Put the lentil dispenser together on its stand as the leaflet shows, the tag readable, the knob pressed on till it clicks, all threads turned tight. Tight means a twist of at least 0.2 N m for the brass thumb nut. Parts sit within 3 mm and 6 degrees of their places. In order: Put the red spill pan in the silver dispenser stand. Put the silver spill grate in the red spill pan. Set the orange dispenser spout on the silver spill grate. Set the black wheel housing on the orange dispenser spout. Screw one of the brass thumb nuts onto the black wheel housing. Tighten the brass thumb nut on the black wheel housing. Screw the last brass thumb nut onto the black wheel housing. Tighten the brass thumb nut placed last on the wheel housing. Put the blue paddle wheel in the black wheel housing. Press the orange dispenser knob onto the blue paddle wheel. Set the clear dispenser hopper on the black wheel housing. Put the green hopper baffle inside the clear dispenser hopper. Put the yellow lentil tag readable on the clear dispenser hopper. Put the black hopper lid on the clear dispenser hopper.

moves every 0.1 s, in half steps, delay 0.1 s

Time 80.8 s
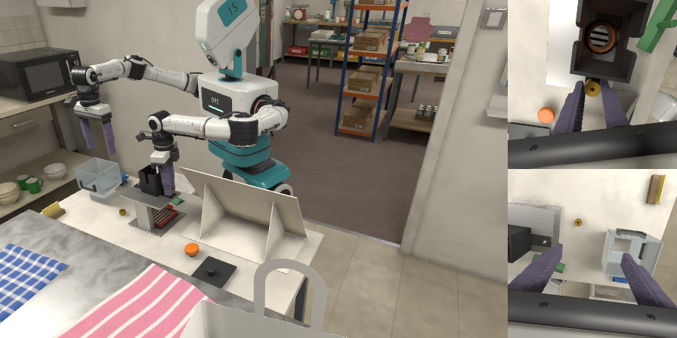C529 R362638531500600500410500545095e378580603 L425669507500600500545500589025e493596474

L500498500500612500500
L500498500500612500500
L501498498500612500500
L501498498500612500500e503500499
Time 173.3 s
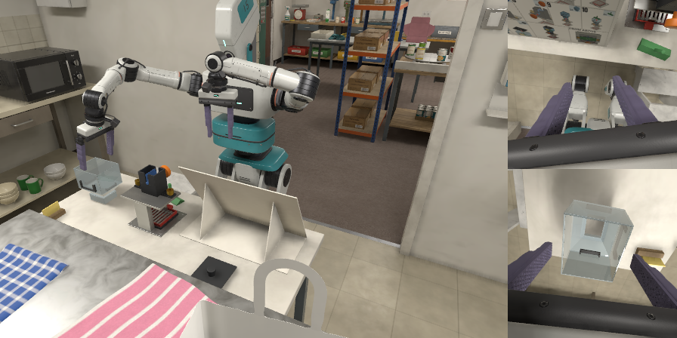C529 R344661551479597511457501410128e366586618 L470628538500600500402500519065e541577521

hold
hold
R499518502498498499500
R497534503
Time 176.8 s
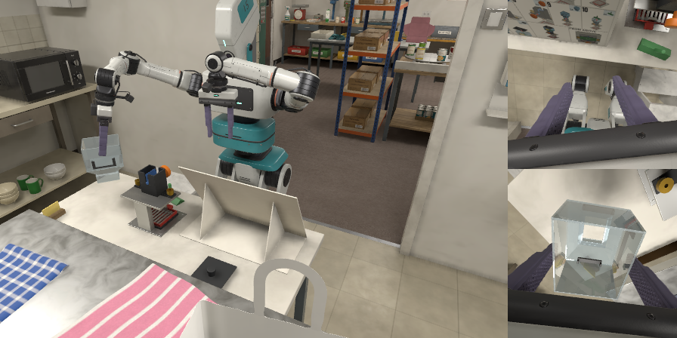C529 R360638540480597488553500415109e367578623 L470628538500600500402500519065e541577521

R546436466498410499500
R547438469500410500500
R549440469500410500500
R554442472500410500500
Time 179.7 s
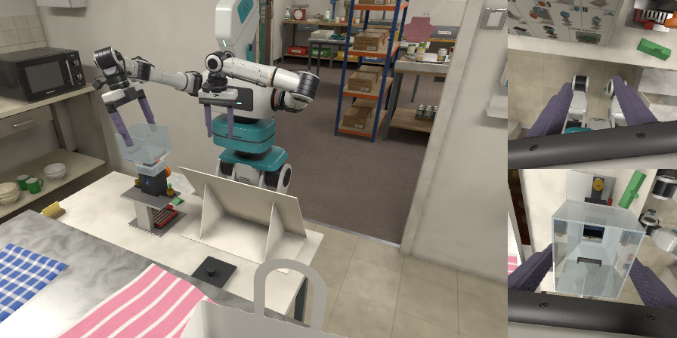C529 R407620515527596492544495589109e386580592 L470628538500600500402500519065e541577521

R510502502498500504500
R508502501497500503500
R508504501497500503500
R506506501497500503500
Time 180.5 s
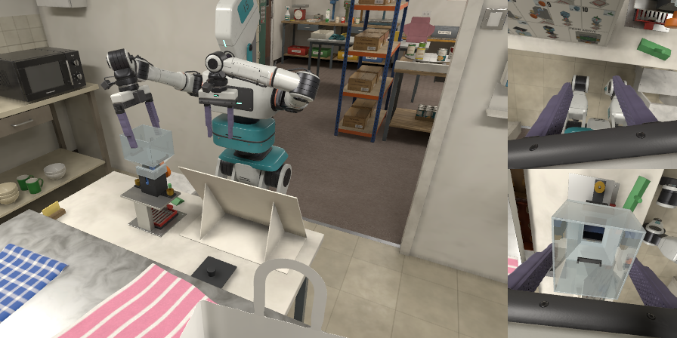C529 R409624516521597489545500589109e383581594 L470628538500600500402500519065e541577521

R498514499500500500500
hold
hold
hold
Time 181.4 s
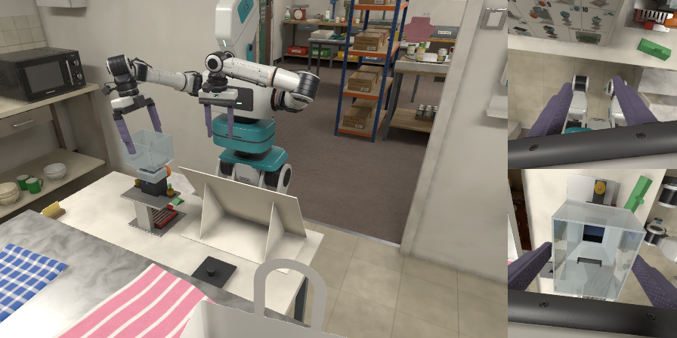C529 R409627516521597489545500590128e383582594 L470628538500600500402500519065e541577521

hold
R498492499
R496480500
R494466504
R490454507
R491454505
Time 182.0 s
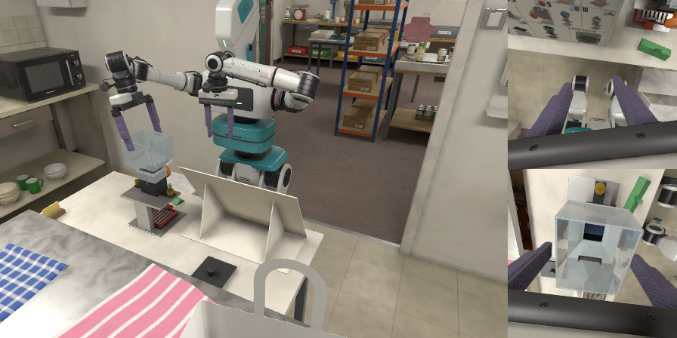C529 R408621516521597489545500590128e384579594 L470628538500600500402500519065e541577521

R494464504
R495478502
R497490501
hold
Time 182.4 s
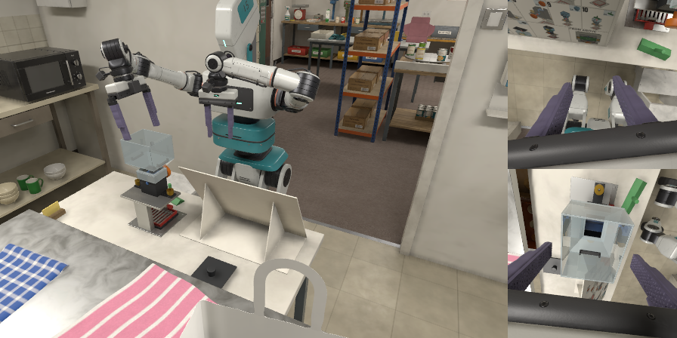C529 R407614517521597489545500590128e386577594 L470628538500600500402500519065e541577521

hold
hold
R506494516499498502460e491488516 L511490494
R513482534498492505460 L525482487
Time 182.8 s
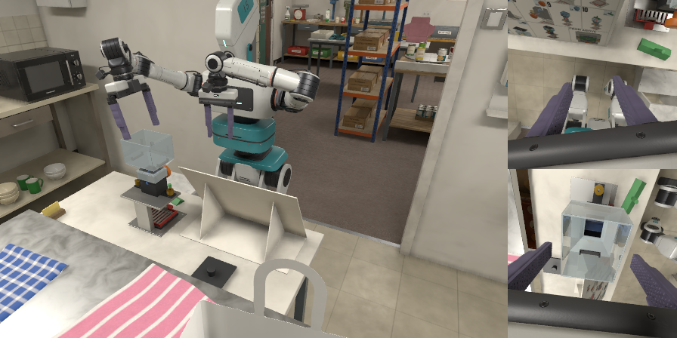C529 R407614518521597489544500590128e386576595 L471627537500600500402500519065e542576521

R521468560495484506460 L547484478
R530462579494476508460 L564494470e568504505
R531470587495472511460 L573506465e578504511
R528488588494468513465 L573514465e572512511
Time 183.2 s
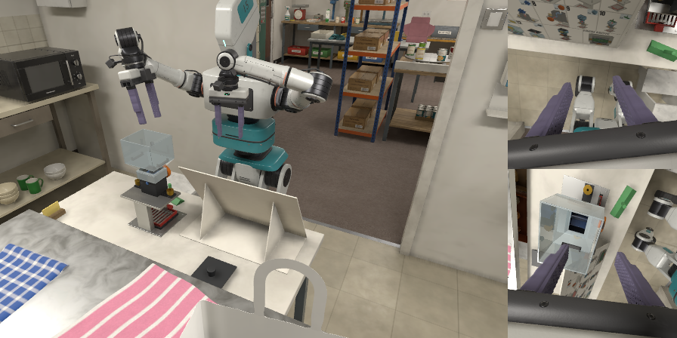C529 R413607534515598488529508595054e379572606 L483626531499600500402499519065e556577522

R522520587493462515500 L554514472
R515550584495458515500 L534510483
R512580569494454517500 L517504492
R513600550495452520500
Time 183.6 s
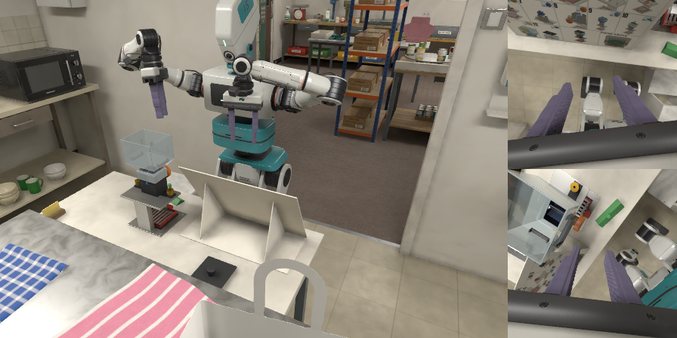C529 R417617551507599485497515599040e370576618 L492628527500600500402500519065e565581523

R509614528497450521500e480536506
R505622513499448522500e488536492
R500624504499448522500e490544484
R496622500499450522500e491546481
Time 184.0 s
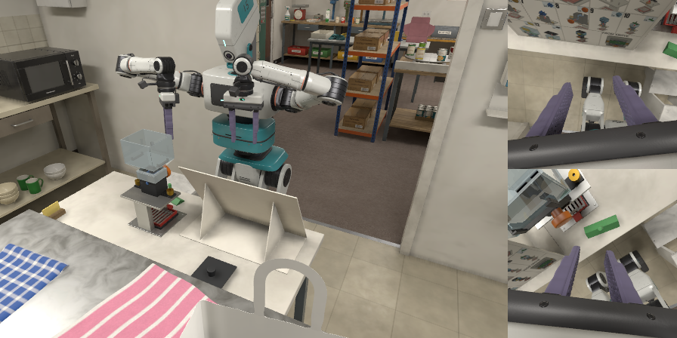C529 R418643555496599484457513589040e366584617 L492628527500600500402500519065e565580523

R492622499502454521500e495546478
R490622498503458519500e497548477
R488614497502466516500e498546479
R489598495501472513500
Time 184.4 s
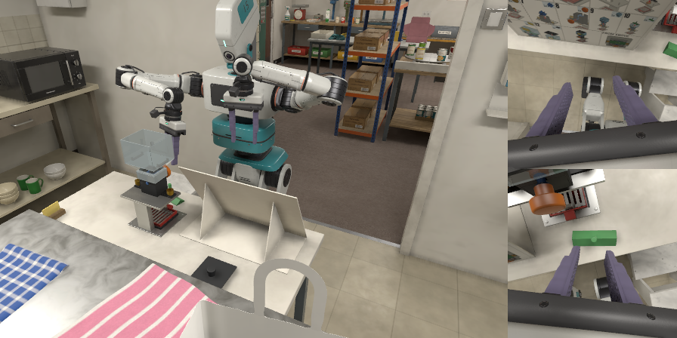C529 R416670554487598482430503571040e366595612 L492628527500600500402500519065e565580523

R494572495500482509500 L500500500
R494546495500490504500
R495522496
R498506499
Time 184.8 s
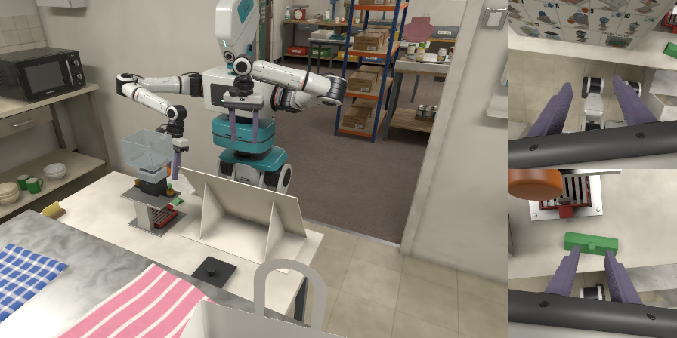C529 R415681553484597482423500564040e366600609 L492628527500600500402500519065e565580523

hold
hold
R499516497
R499534493
R497544492
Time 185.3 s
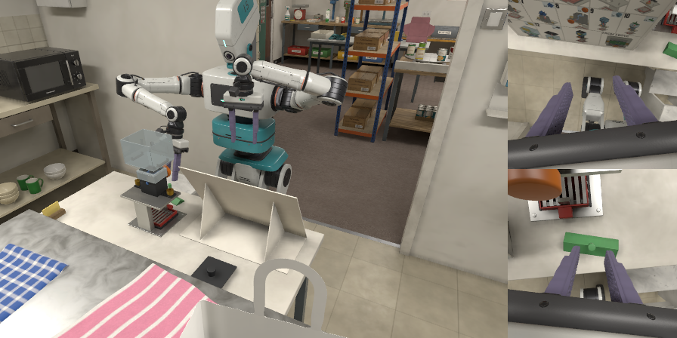C529 R415684553484597481423500564040e366602608 L492628527500600500402500519065e565580523

R495544491500498500500
R496536494
R495526496
R497514497
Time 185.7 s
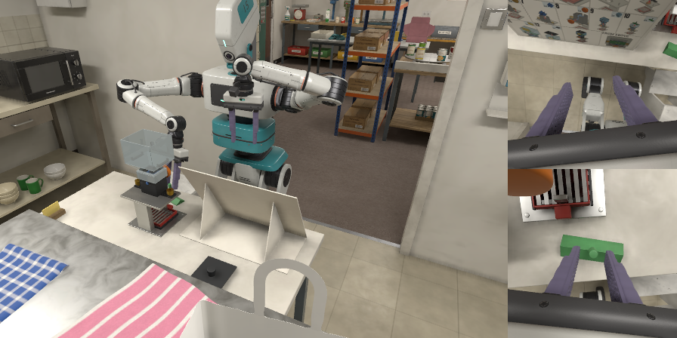C529 R414692551485597482423500564040e367606607 L492628527500600500402500519065e565580523

hold
hold
R500500500500500500460
hold
hold
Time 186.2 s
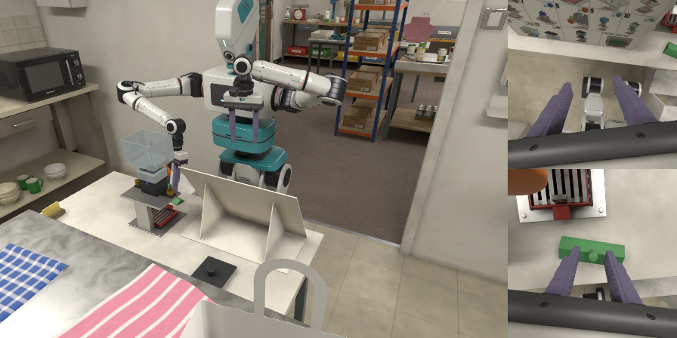C529 R414694551485597481423500564040e367607607 L492628527500600500402500519065e565580523

hold
hold
hold
R500496500
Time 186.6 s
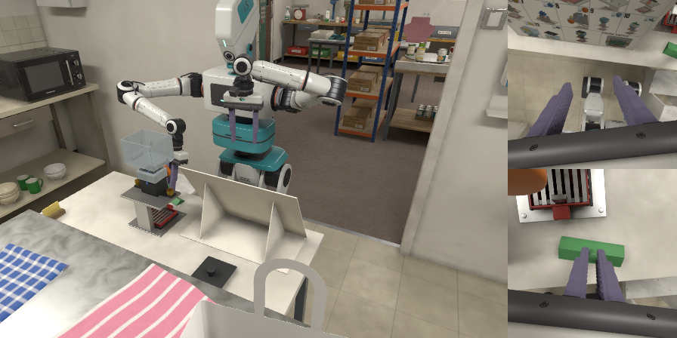C529 R414694551485597481423500564012e367607607 L492628527500600500402500519065e565580523

R500484500
R500470500
R500466500
R500468500
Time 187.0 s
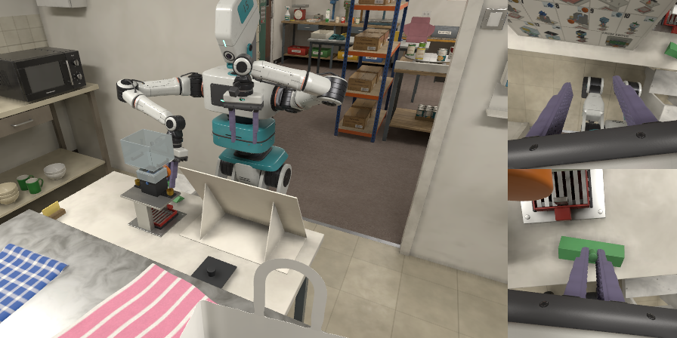C529 R414688551485597481423500564012e366604608 L492628527500600500402500519065e565580523

R500482500
R500494500
hold
hold
R500480500
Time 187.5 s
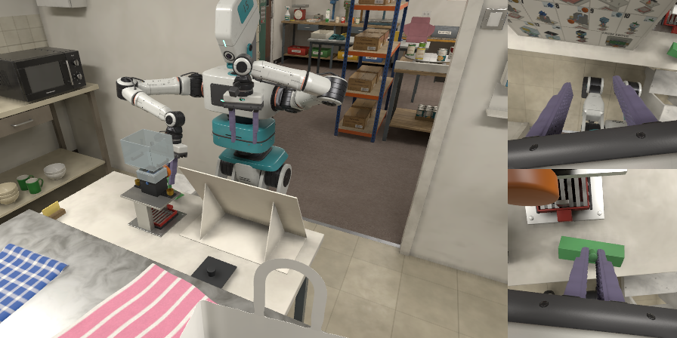C529 R414686551485597481423500564012e366603608 L492628527500600500402500519065e565580523

R500456500e499472506
R502424501e500458511
R505400502e503448512
R509384504500496500500e508444512
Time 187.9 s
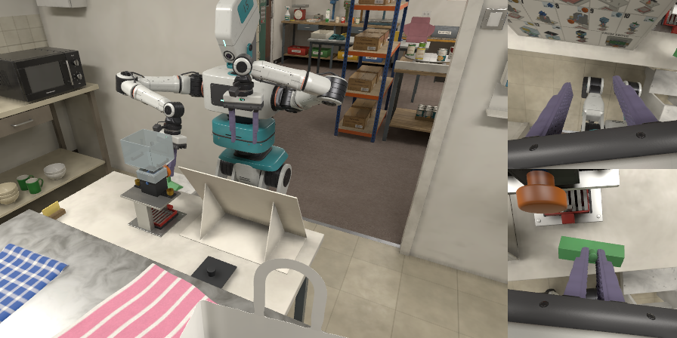C529 R414671551485597481423500563012e366595611 L492628527500600500402500519065e565581523

R513378501502492501500e511442509
R516376498502488501500e515444505
R519374493502486501500e519446502
R518376489500484500500e525446498
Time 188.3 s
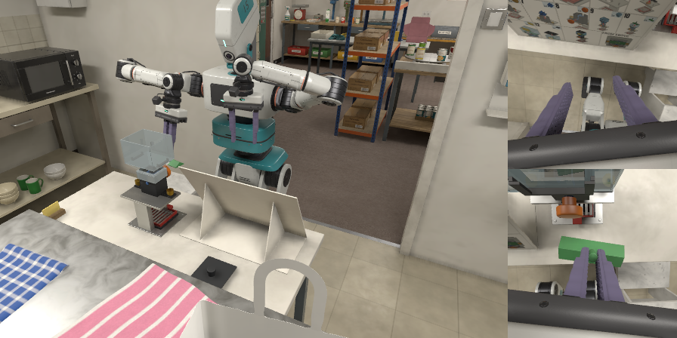C529 R417643551486597480418500557012e369582612 L492628527500600500402500519065e564581523

R518376484500484500500
R513378475500484500500
R509382465499486502500
R501394450499492502500e547448478
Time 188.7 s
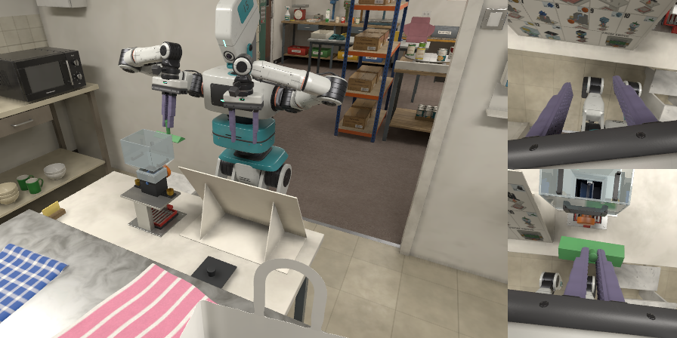C529 R421616546489597479411500546012e376572610 L492628527500600500402500519065e564580523

R492408435499496502500e556444479
R480436423e553464471
R469466413e544490461
R460496414e532508458
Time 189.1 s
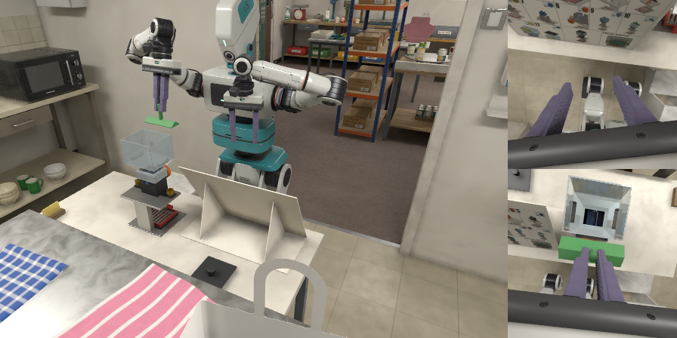C529 R417601530489597480410499545012e388564603 L492628527500600500402500519065e564580523

R459514420e524516461
R466522439e516516470
R476522461
R488516479
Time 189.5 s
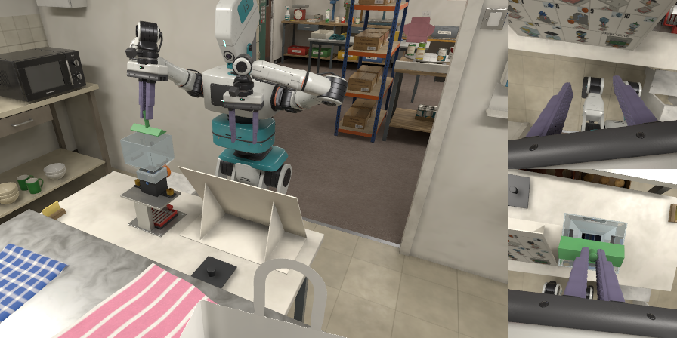C529 R410605516489597479411499545012e392567596 L492628527500600500402500519065e564580523

R494506493
hold
hold
R498504499499500493500
R498508499497500488500
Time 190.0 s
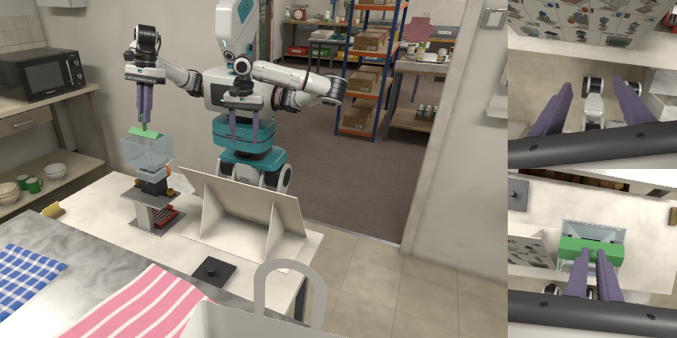C529 R409605516489597478411500545012e391568596 L492628527500600500402500519065e565580523

R498512499
R500512500 L500500500
R499508502
R494504504
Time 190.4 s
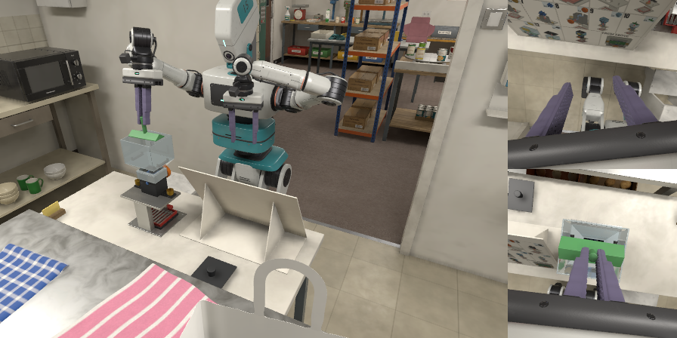C529 R409608516494597477411505545012e388570597 L492628527500600500402500519065e565580523

R495502502502498501500
R500504500505498504500
R503506499503500508500
R503510497501502507500
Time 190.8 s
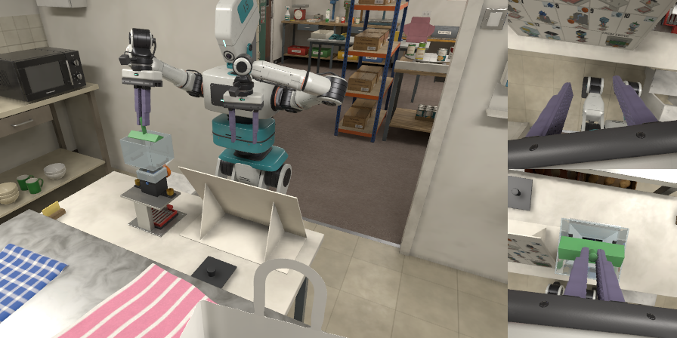C529 R409609516492597479410502544012e389570596 L492628527500600500402500519065e565580523

R503526499
R502544501502500501500
R500552500
R500552500
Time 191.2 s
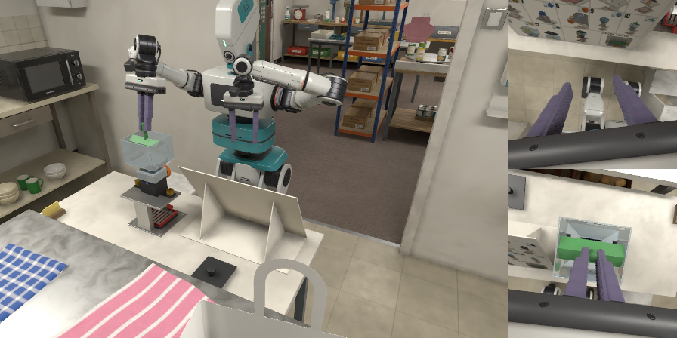C529 R409615516489597480411499545012e387573595 L492628527500600500402500519065e565580523

R503550499
R503546499
R500534500
R500522500
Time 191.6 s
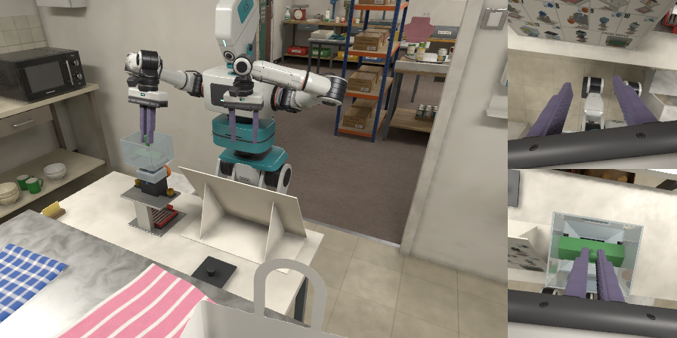C529 R409626516489597480411499545012e384577595 L492628527500600500402500519065e565580523

R500514500
R497514501
hold
hold
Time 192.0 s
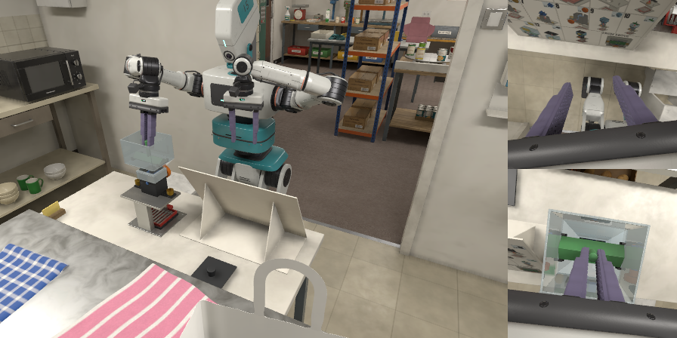C529 R409629516490597479410500545012e383578596 L492628527500600500402500519065e565580523

R500502500
hold
R500502500500500500517
hold
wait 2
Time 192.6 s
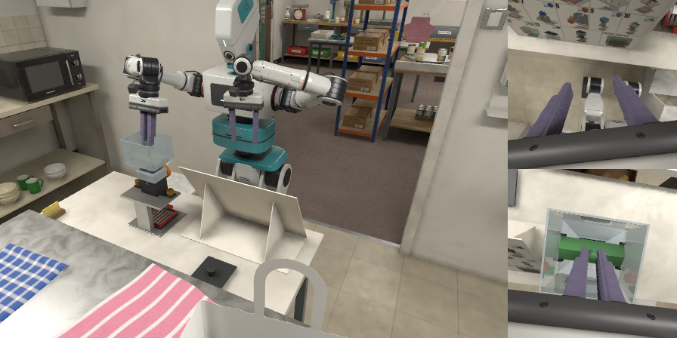C529 R409629516490597479410500545029e383579596 L492628527500600500402500519065e565580523

R500498500
R503486503
R504468506
R507450510
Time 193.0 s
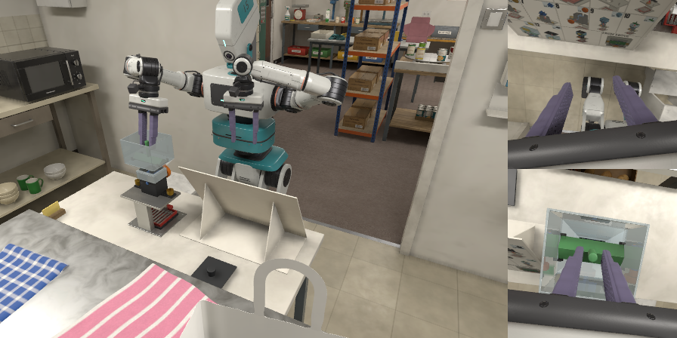C529 R409627516490597479410500545029e384577596 L492628527500600500402500519065e565580523

R508442512
R504450511e515470507
R503464508e511478505
R503482503
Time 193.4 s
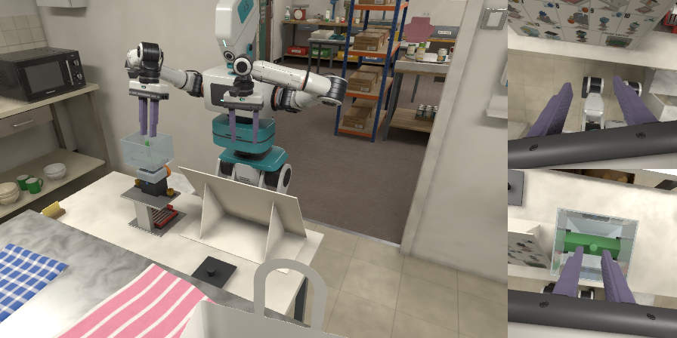C529 R410616518490597479411500545029e386572597 L492628527500600500402500519065e565580523

R502494501
hold
hold
R501492503513500495500
R502482505525500489500
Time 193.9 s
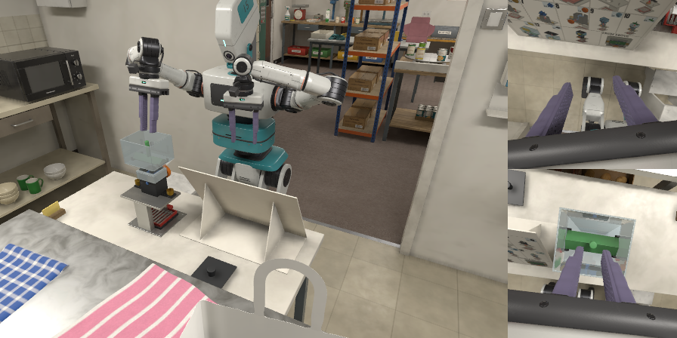C529 R411614519490598481410500545029e388571596 L492628527500600500402500519065e565580523

R504480506528500486500
R503482508524500487500
R502488505514500493500
hold
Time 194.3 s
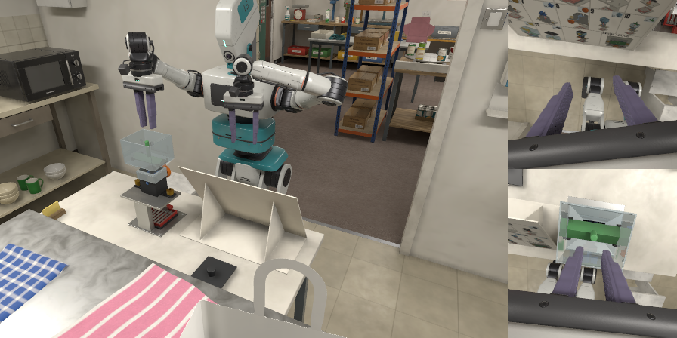C529 R411610520500600500410500544029e397571589 L492628527500600500402500519065e565580523

R500500500
hold
B501500500
B508500500
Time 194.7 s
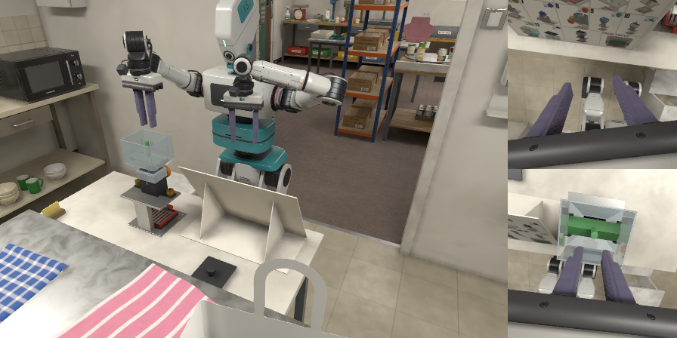C529 R411610520500600500410500544029e397571588 L492628527500600500402500519065e564580522

B521500500
B536500500
R498504495501500498500 B548500500
B555500500
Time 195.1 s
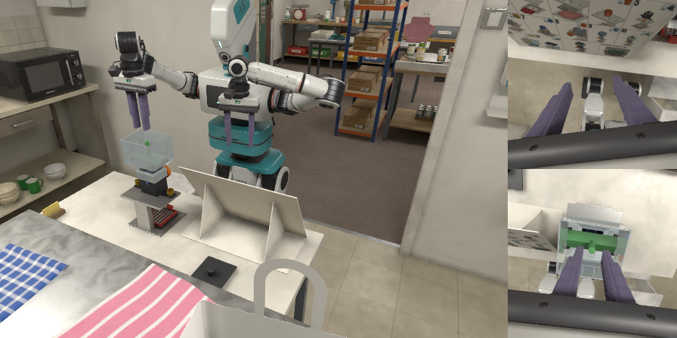C529 R405610508500600500410500544029e391571576 L486628514500600499402500519065e558580510

B558500500
B556500500
B549500500
B538500500
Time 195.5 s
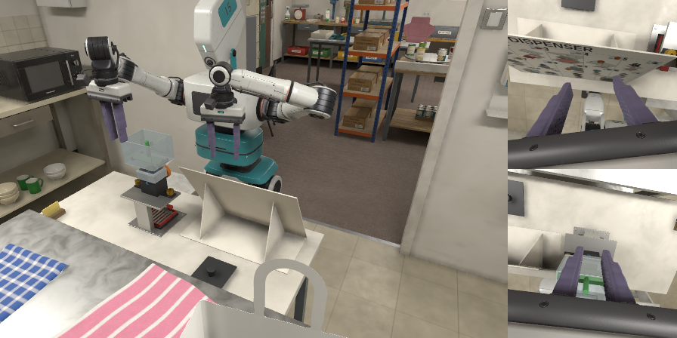C529 R394610486500600500410500544029e380571554 L475628492500600500402500519065e547580488

B525500500
B511500500
hold
hold
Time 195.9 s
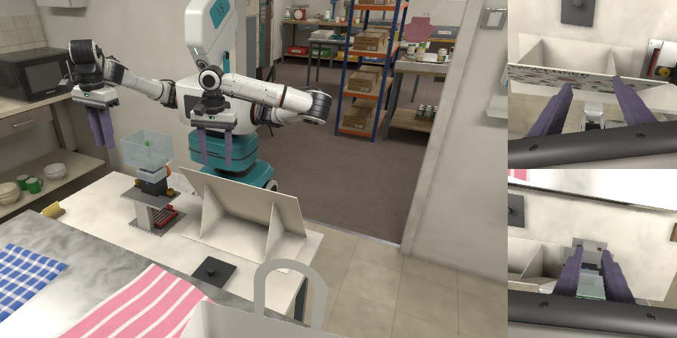C529 R391610480500600500410500544029e377571548 L472628486500600500402500519065e544580482

hold
hold
hold
hold
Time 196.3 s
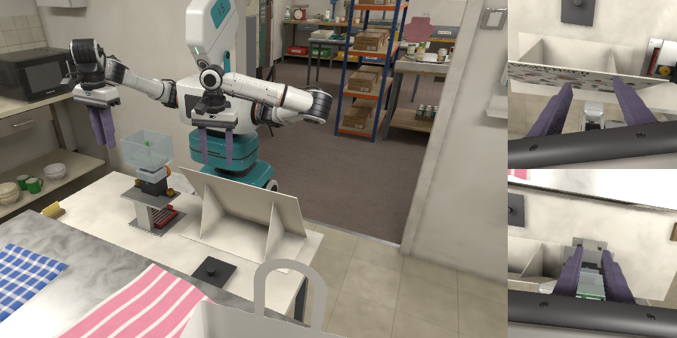C529 R391610480500600500410500544029e377571548 L472628486500600500402500519065e544580482

R483510508500502500540
R465526515500504500540e464500526
R443548525500518500540e442506540
R428562533500532500540
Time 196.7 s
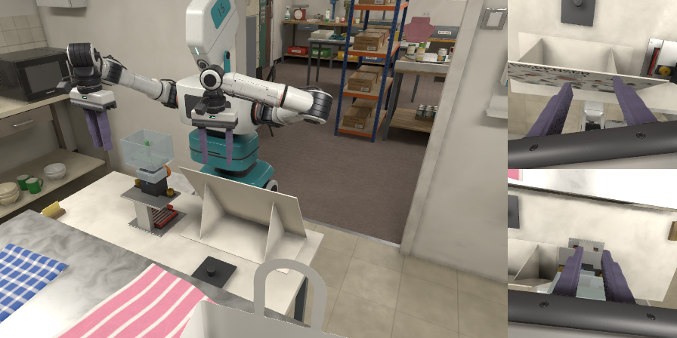C529 R384616483500600500413500550048e369572553 L472628486500600500402500519065e544580482

R415574536501546498540
R408580538501558498529
R407578541499568497500
R406576543501572498500
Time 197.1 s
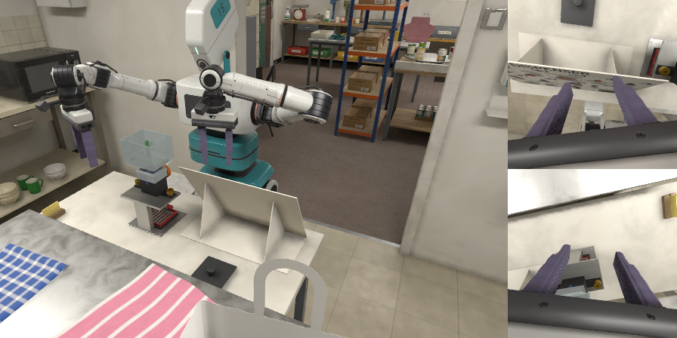C529 R365633492501600499442501581093e354580565 L472628486500600500402500519065e544580482

R403576544501574498500e455530556
R404578542501574498500
R405574540500572500500
R403574540500570500500
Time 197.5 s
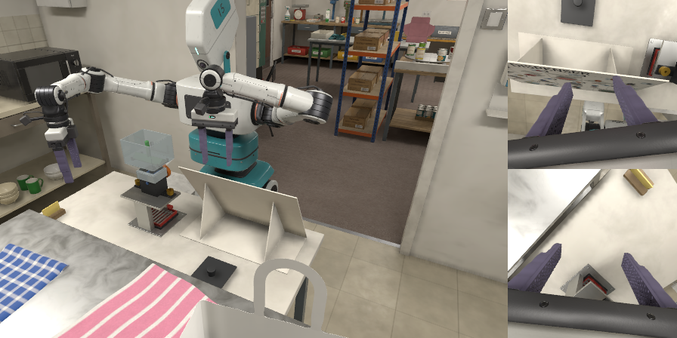C529 R344650502502600499494501600098e345587577 L472628486500600500402500519065e544581482

R403576540501562498500
R403578540503554499500
R403578540502538501500
R403574540499522502500
